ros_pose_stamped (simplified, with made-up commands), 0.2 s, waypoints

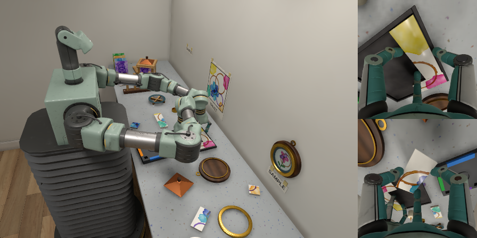R 464 -100 90, 0 0 -100, -68 73 0, 63, tips 0 -41 147, 34 20 147, -34 19 147. L 624 48 25, 11 1 -99, 99 10 11, 70, tips 0 44 147, 36 -21 146, -37 -21 146. Base. Camera 155 -910 876, 27 77 -59, 96 -29 6
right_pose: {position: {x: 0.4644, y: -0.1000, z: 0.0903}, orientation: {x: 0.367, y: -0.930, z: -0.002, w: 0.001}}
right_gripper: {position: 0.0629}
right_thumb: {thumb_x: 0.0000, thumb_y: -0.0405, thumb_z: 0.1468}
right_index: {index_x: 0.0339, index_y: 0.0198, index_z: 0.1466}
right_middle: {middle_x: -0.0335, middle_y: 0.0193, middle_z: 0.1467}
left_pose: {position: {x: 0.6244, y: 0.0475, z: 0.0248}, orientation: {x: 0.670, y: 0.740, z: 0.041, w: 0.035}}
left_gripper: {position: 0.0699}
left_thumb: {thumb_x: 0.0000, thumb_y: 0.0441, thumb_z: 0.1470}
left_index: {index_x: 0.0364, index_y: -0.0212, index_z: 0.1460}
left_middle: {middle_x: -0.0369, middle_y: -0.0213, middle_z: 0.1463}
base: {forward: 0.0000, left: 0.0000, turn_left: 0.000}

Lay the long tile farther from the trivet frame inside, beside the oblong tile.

right_pose: {position: {x: 0.4646, y: -0.1002, z: 0.0904}, orientation: {x: 0.367, y: -0.930, z: -0.001, w: 0.001}}
right_gripper: {position: 0.0483}
right_thumb: {thumb_x: 0.0000, thumb_y: -0.0324, thumb_z: 0.1456}
right_index: {index_x: 0.0315, index_y: 0.0138, index_z: 0.1459}
right_middle: {middle_x: -0.0315, middle_y: 0.0143, middle_z: 0.1456}
left_pose: {position: {x: 0.6285, y: 0.0477, z: 0.0252}, orientation: {x: 0.670, y: 0.740, z: 0.041, w: 0.035}}
left_gripper: {position: 0.0707}
left_thumb: {thumb_x: 0.0000, thumb_y: 0.0446, thumb_z: 0.1469}
left_index: {index_x: 0.0369, index_y: -0.0213, index_z: 0.1460}
left_middle: {middle_x: -0.0375, middle_y: -0.0213, middle_z: 0.1459}
base: {forward: 0.0001, left: -0.0001, turn_left: 0.000}
